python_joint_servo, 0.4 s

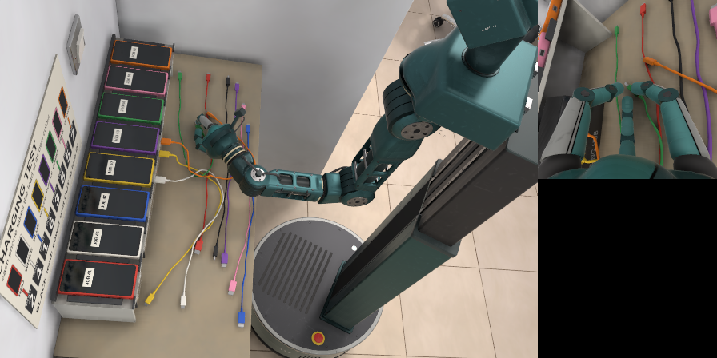R joints -27 -5 103 -92 -51 -107, 524 8 42, 70 -47 -54, -57 9 -82, 14, tips 0 -15 152, 13 8 153, -14 8 153. Torso joints 663. Base. Camera 205 733 1228, 7 -49 -87, -89 -41 17
arm.servo_j([-0.468, -0.084, 1.800, -1.604, -0.891, -1.871])
arm.gripper.move(0.014)
arm.move_thumb(0.000, -0.015, 0.152)
arm.move_index(0.013, 0.008, 0.153)
arm.move_middle(-0.014, 0.008, 0.153)
torso.move(0.663)
base.move(0.000, 0.000, 0.000)

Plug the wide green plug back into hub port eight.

arm.servo_j([-0.484, -0.061, 1.807, -1.609, -1.000, -1.795])
arm.move_thumb(0.000, -0.015, 0.153)
arm.move_index(0.013, 0.007, 0.153)
